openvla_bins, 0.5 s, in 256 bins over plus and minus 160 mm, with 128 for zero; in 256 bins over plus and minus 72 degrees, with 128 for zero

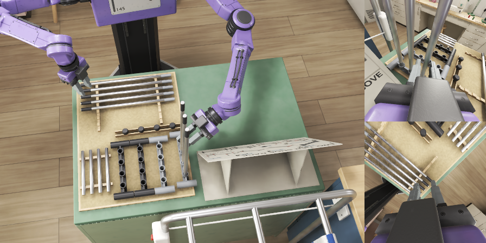R -351 -119 1404, 17 55 82, -50 76 -41, 30. L 4 71 1376, -77 64 9, -56 -73 38, 24. Base. Camera 1357, 1 -47 -88

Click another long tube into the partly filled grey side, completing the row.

128 128 128 128 128 128 82 151 110 133 129 131 128 66 128 128 128
